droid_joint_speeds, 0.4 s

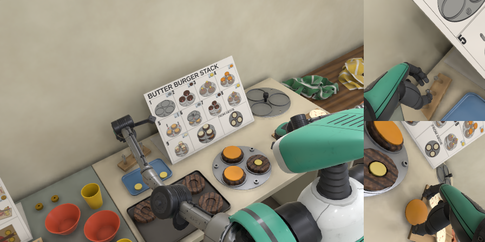R joints 104 63 -99 134 50 -90 66, 448 -221 43, -5 -34 -94, 100 -1 -5, 76, tips 15 1 125, 24 93 126, 7 92 126, -10 40 66, -21 39 60. L joints 83 22 -31 39 44 -70 -10, 753 300 81, 0 0 -100, -98 18 0, 26, tips 15 -26 124, 24 -67 125, 6 -68 125, -10 -40 66, -21 -39 60. Torso joints 206. Base. Camera -290 501 1038, 71 -29 -64, -46 -88 -11

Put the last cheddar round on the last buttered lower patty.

[-0.05, -0.11, -0.03, 0.06, -0.19, -0.25, 0.37, 0.17, 0.000, 0.000, 0.000, 0.000, 0.000, 0.000, 0.000, 0.000, 0.000, 0.000, 0.000, 0.000, 0.000, 0.000, 0.000, 0.00, 0.00, 0.00, 0.00, 0.00, 0.00, 0.00, 0.73, 0.000, 0.000, 0.000, 0.000, 0.000, 0.000, 0.000, 0.000, 0.000, 0.000, 0.000, 0.000, 0.000, 0.000, 0.000, 0.000, 0.000, 0.000, 0.000]
